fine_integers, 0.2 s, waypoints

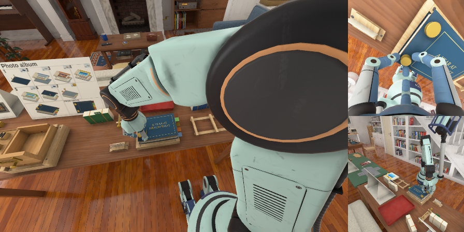R 319 308 924, -1 -1 -100, 10 -99 0, 31, tips 0 -23 147, 20 12 146, -21 12 147. Base. Head -10 55. Camera 49 197 1421, 57 -10 -82, -17 -98 0
31909,30779,92426,31326,1648,-161,3138,0,-2344,14678,2049,1163,14642,-2097,1182,14697,0,0,0,-1747,9590

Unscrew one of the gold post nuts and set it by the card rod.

31933,30800,92446,30851,-5712,-41,2566,0,-1844,14678,1649,963,14642,-1597,882,14697,-49,-11,-1,-1741,9590
